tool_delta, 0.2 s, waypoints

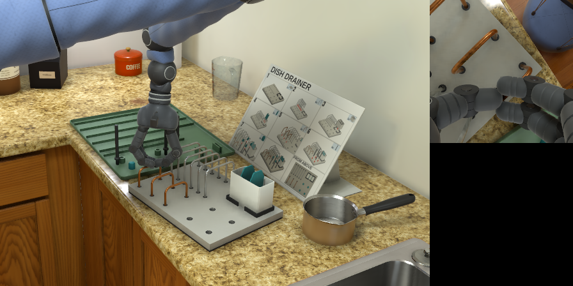R -135 765 1455, -7 98 -21, -99 -4 12, 0, tips 0 -11 157, 15 5 159, -15 5 159. Base. Camera 839, 2 43 90, 100 -4 0

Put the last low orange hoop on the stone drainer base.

R500500507500500500500t500501500i500500500m500499500 B500500500
